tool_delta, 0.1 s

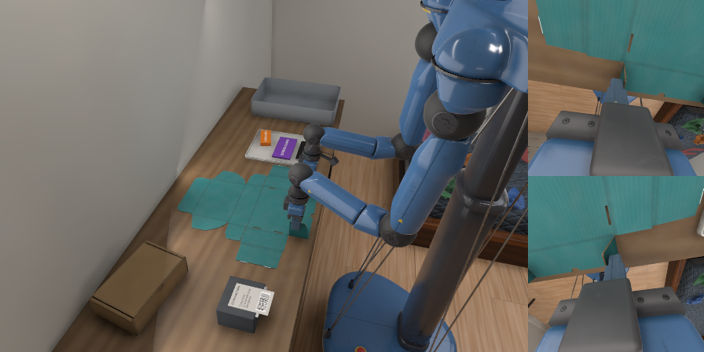R 181 938 1131, 0 100 1, 26 -1 97, 0. L 115 936 895, 0 100 -1, 26 1 97, 0. Base. Camera 1004, 0 63 78, 100 -1 0

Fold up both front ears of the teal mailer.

R500472513501500500501 L499527514499500500500 B500500500
